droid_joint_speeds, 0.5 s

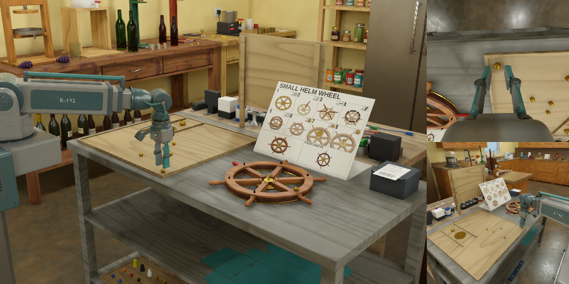R joints 27 83 13 13 0 -83 -27, 482 -217 48, 0 0 -100, 0 100 0, 27. Torso joints 606. Camera -557 -1486 703, 67 66 -33, 70 -72 0

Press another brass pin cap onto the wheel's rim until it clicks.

[0.01, -0.06, 0.003, 0.003, 0.00, 0.06, -0.01, 0.72, 0.000]
